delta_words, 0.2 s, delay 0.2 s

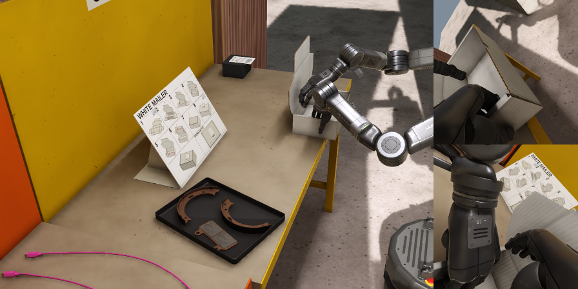R 344 888 1728, -18 98 1, -93 -16 -32, 92, tips 15 -7 124, 21 100 125, 4 100 125, -13 100 121, -27 99 105. L 355 974 1664, -22 98 0, -40 -9 -91, 5, tips 15 -44 123, 21 -65 124, 4 -64 124, -13 -63 120, -27 -64 109. Base. Camera 1810, -3 52 85, 100 5 0

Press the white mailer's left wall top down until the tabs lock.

R left 3 down 3 near 2 tipaway 0 close 1t500500500i500500500m500499500r500500500l500502500 L left 4 down 4 near 3 tipaway 0 close 5t502491497i500506499m500503499r500504499l500499500 B536566500
